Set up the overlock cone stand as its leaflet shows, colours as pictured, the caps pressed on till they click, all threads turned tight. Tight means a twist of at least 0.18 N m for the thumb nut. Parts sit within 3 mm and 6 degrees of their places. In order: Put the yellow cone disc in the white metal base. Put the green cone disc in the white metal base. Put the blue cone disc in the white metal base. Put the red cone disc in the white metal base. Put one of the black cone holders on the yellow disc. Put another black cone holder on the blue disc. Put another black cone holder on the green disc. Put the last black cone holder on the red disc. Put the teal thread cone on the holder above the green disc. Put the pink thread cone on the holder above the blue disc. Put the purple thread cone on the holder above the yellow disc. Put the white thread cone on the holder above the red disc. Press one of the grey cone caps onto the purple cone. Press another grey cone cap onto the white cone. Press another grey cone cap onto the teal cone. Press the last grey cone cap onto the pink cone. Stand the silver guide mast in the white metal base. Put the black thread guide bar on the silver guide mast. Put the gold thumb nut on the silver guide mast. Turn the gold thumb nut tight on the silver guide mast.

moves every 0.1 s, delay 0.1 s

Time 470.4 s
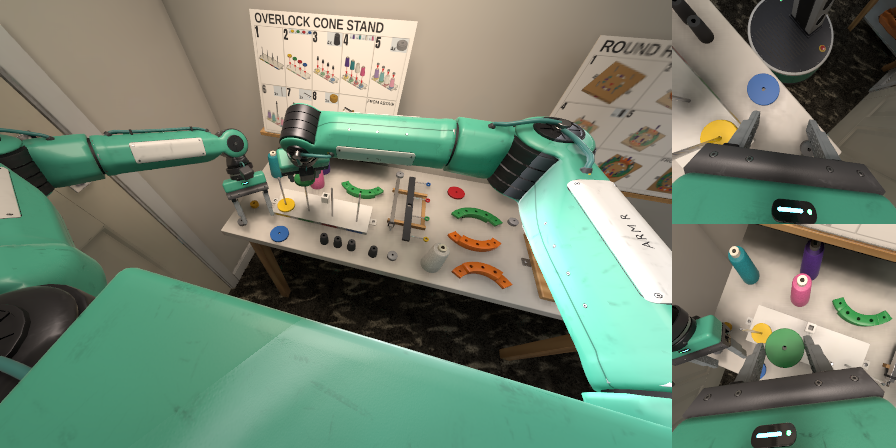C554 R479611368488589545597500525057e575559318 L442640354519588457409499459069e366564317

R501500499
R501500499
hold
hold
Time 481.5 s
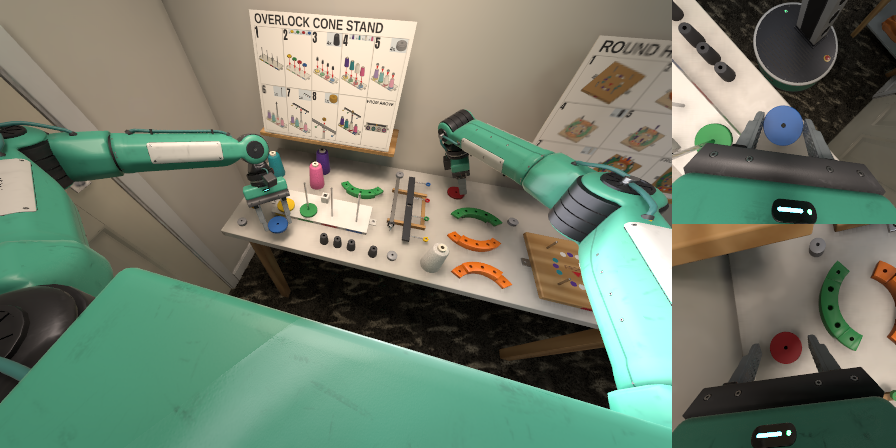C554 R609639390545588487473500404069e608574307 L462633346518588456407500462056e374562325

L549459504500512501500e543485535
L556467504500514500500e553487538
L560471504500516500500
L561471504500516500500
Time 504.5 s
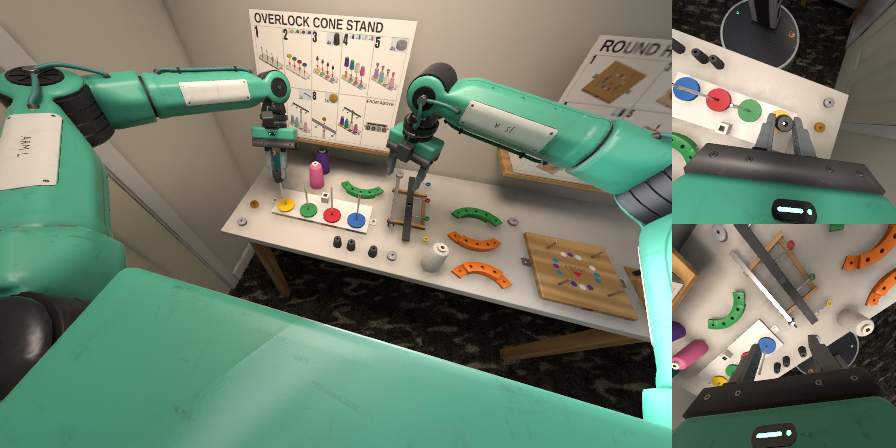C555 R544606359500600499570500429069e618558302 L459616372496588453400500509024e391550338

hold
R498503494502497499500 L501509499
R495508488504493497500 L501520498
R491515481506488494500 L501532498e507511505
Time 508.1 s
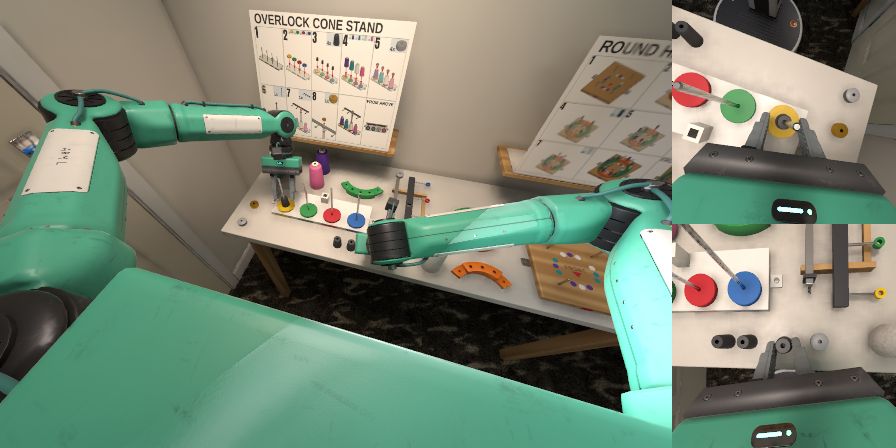C554 R527638330505589546600500490023e615569304 L459635374496588453400500509041e395557341

R491446523e495467506 L502448511
R487449534e488469508 L501449501e503489502
R484456541e484475509 L499455491e494484495
R484465542501499500500e482482509 L498466485e491483493
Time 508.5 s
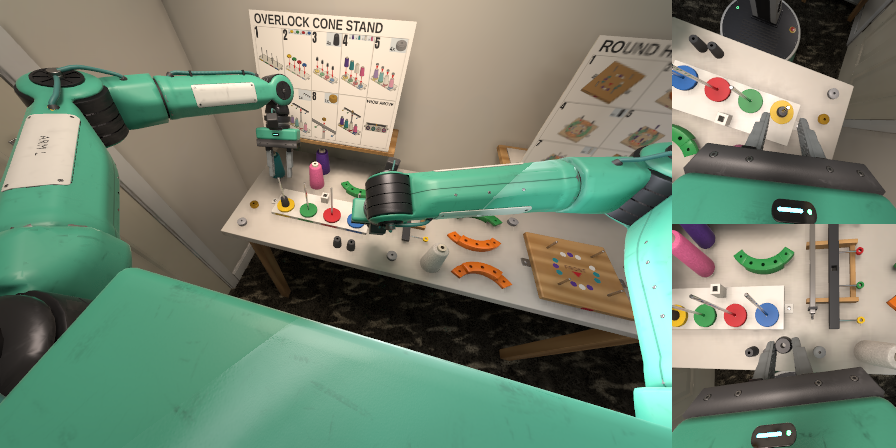C554 R523616342505589546600499490023e611556307 L459614377496588453400500509041e394549339

R486475538e484489508 L499476484
R490489527 L500489488
R494499516
R498503507
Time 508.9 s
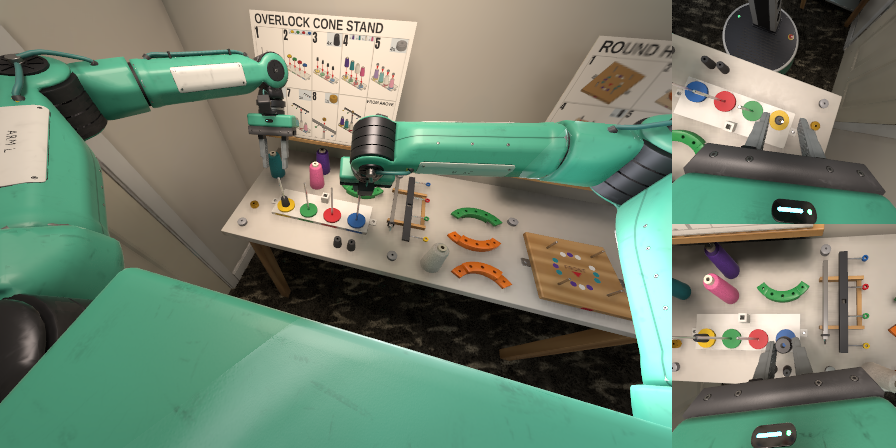C554 R518608356505589546600499491023e605553310 L459607372496588453400500509041e391546337

R500503501
hold
hold
hold
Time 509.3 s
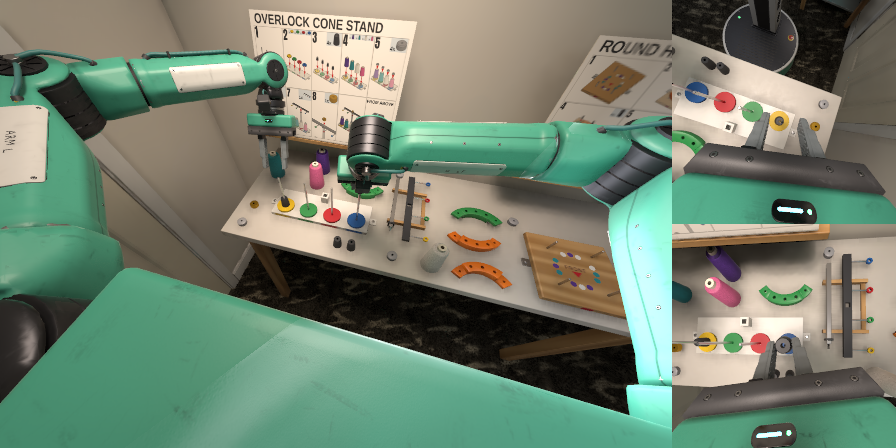C554 R517610357505588546600499491023e605554310 L459607372496588453400500509041e391546337

hold
hold
R501501498
R501503498
R501505498
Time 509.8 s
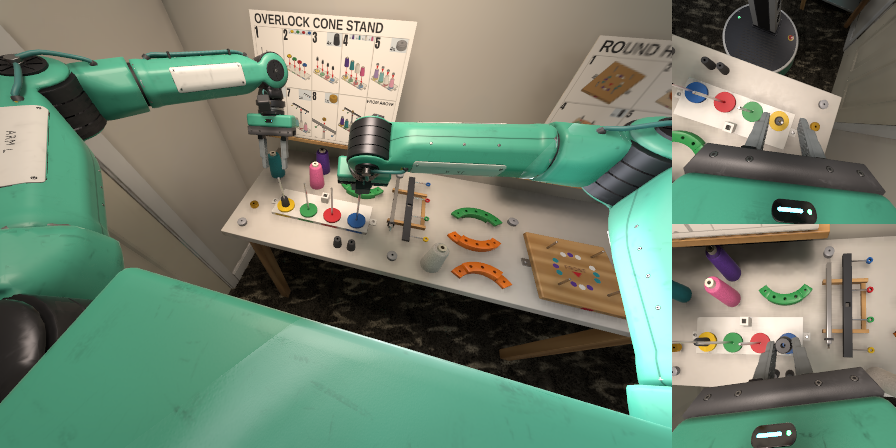C554 R517610357505588546600499491023e605554310 L459607372496588453400500509041e391546337

R501505498
R501504498
R501504499
R501505499
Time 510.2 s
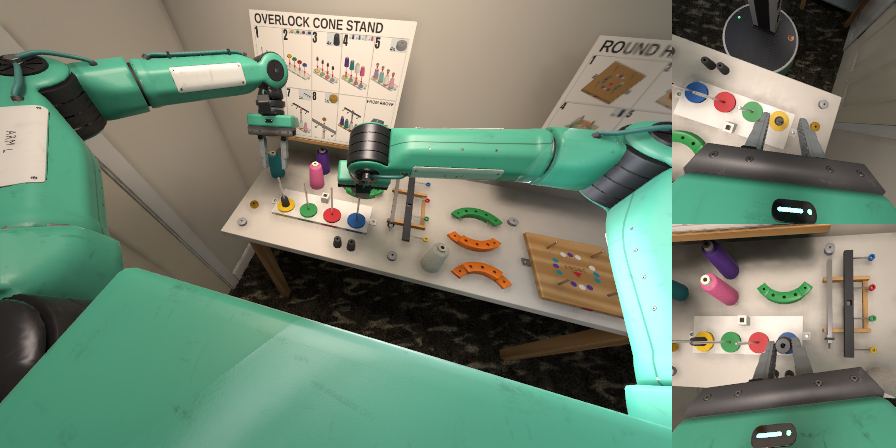C554 R518613357505588546600499491023e605556310 L459607372496588453400500509041e391546337

R501505499
R501505499
R501505499
R501503498
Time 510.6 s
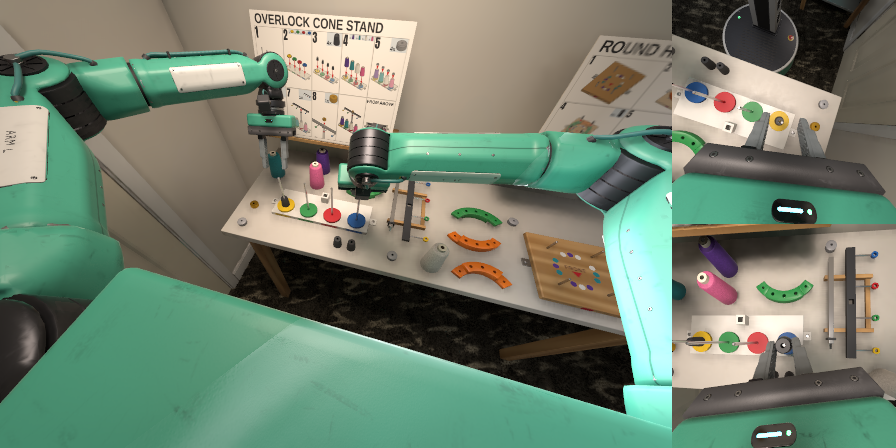C554 R518615357505588546600500491023e605557310 L459607372496588453400500509041e391546337

hold
hold
R500509499
R500521499
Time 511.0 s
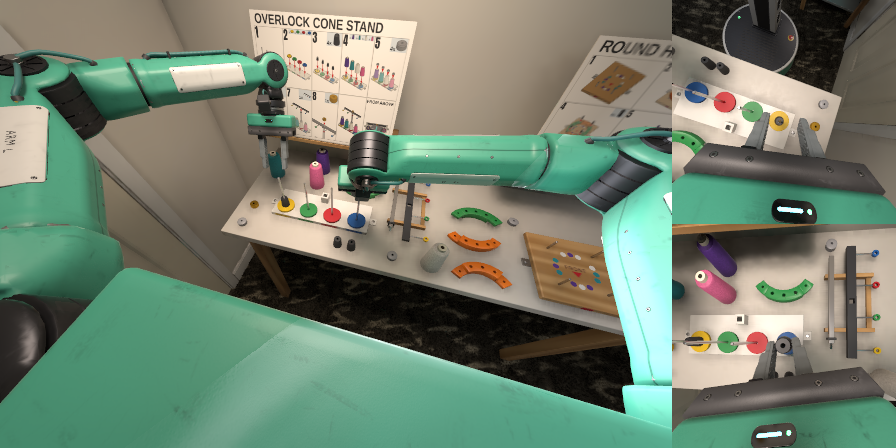C554 R518617357505588546600499491023e605558310 L459607372496588453400500509041e391546337

R501532499
R501538499e499522500
R500541498e498522500
R501539498e496522500
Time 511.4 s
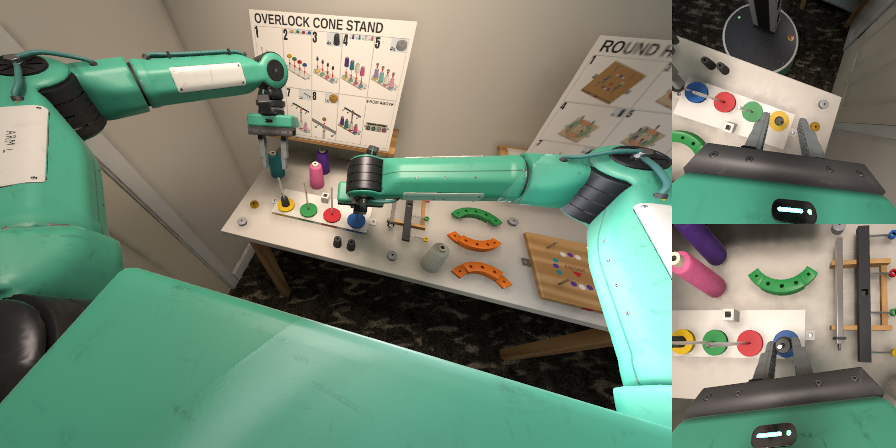C554 R518632357505588546600499491023e604567310 L459607372496588453400500509041e391546337

R501531498e498520499
R500521499e499514499
R500511499e498507500
R501504499500500500518
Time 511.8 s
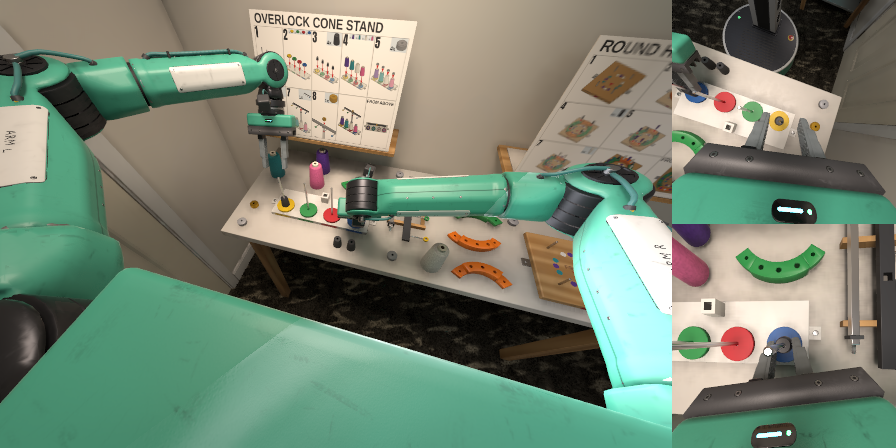C554 R518642357505588547600499491023e603572310 L459607372496588453400500509041e391546337

R501504498 L501499499
hold
hold
R500496499
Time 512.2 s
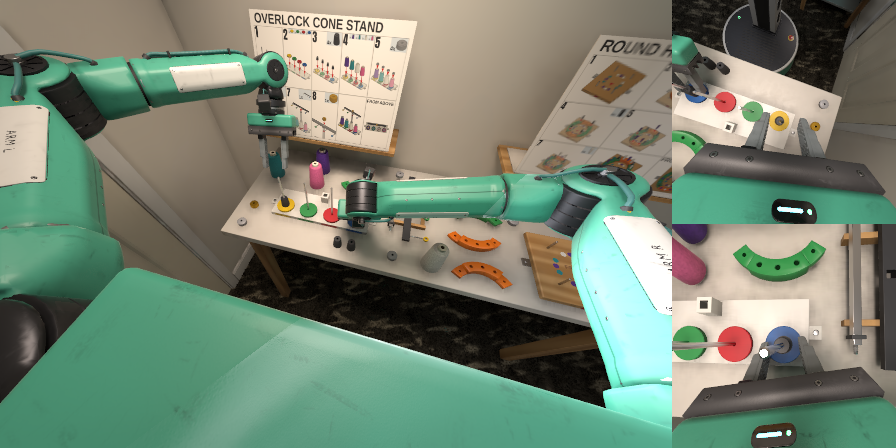C555 R518643357505589546600499491041e603573310 L459607372496588453400500509041e391546337

R500490499
R500482497 L501499498500501500500
R500472491 L505501495500506500500
R502464485500499500500 L510504490500512500500
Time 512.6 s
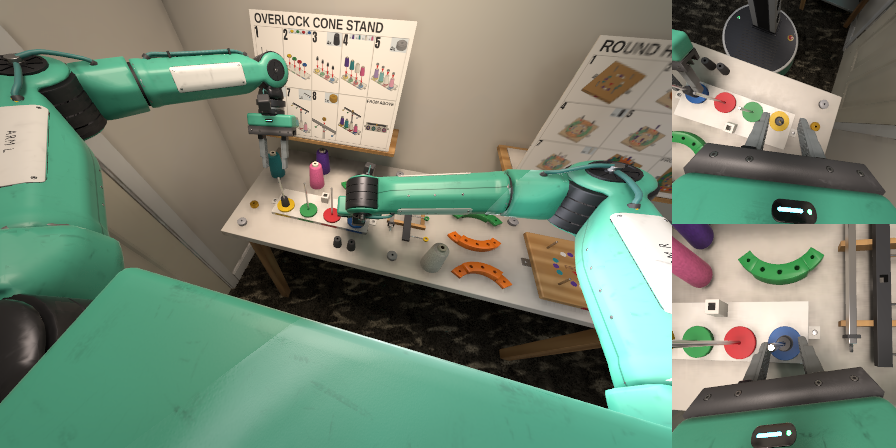C555 R518636355505588546600499491041e604569310 L460607371494588453401500512041e392546338

R511457482500493501500e522474491 L517507483500519500500
R523456482500486500500e537470482 L522510478500526500500
R540462487500477500500e554474467 L529514472500534500500
R552471493500470500500e566481453 L533516468500539500500e536502516
